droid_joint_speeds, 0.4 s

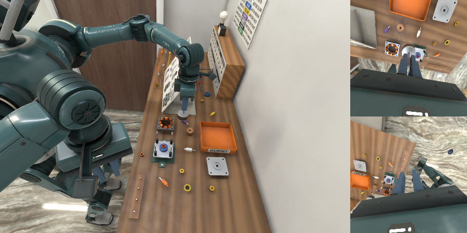R joints 126 67 -97 114 -66 107 111, 364 -298 325, 1 0 -100, -87 -50 -1, 19. L joints 103 11 -94 66 -78 93 55, 538 31 234, 0 -1 -100, 0 -100 1, 8. Torso joints 430. Base. Camera 488 -463 687, 3 69 -72, 100 3 7

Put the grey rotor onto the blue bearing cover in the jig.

[0.00, 0.00, 0.00, 0.00, 0.00, 0.00, 0.00, 0.82, 0.19, -0.20, 0.02, 0.24, 0.19, 0.01, 1.78, 1.00, 0.000, 0.000, 0.000, 0.000]
